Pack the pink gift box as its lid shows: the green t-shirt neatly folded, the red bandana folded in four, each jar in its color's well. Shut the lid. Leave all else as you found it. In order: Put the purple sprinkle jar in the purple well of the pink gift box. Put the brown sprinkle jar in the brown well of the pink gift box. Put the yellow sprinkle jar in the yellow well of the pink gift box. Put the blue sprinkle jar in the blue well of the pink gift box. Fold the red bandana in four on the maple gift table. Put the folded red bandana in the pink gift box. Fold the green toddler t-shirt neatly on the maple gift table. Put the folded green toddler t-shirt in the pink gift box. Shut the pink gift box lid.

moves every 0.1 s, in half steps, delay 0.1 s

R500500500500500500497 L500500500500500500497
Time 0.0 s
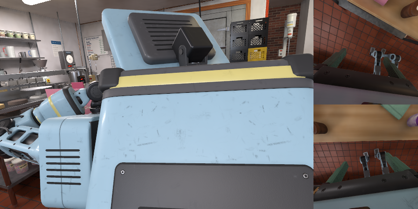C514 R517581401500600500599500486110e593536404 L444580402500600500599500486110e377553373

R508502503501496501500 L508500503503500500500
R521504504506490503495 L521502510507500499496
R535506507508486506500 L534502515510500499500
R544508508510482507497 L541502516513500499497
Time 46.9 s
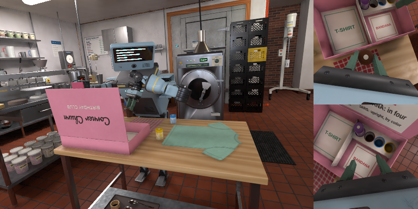C514 R387581509517589458407500462060e335550594 L444578525461587469437500578041e535557520

R496494574510506502500 L457502461500510500500
R499494576510506502500 L451502458500510500500
R501496578510506502500 L448502456499512501500
R502496579511508503500e480488531 L447502454499512501500
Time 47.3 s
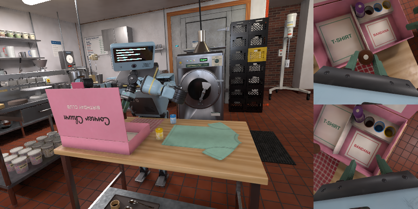C514 R386580525514592463406501467060e329549601 L434578516459587472444500583041e528558518

R503496578511508503500e483484528 L448502456500510500500
R505496576511508503500e484484527 L450502457500510500500e460496497
R505496576514508503500 L451502458499510501500e465494498
R506496572511508503500 L454502461499508501500
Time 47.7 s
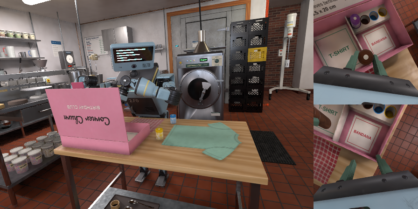C514 R387579541509595469404501473060e326546608 L422579506457587475450500587041e519558518

R506498567511508503500 L459506464500508500500
R505496562511508503500 L459504464499506501500
R505498557510508502500 L459508464499506501500
R505498548508506503500 L458510466500506500500
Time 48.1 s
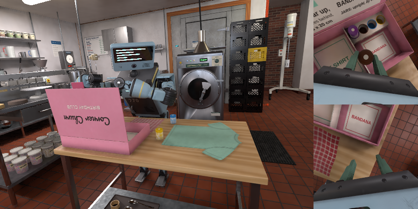C514 R388578555506597476402501479060e324545611 L413580498456587477455500589041e511558518

R504498538507504501500 L458512466500506500500
R502500531504502501500 L458512466499506501500
R501500518504502501500 L459514467499504501500
L459514467500504500500
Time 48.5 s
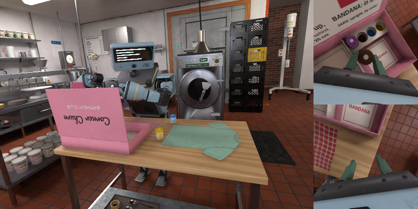C514 R389578562504598480402500482060e323544613 L403584490455587480459500591041e501558519

L462514467500504500500
L464514468499504501500
L465514473499504501500
L468512476500504500500
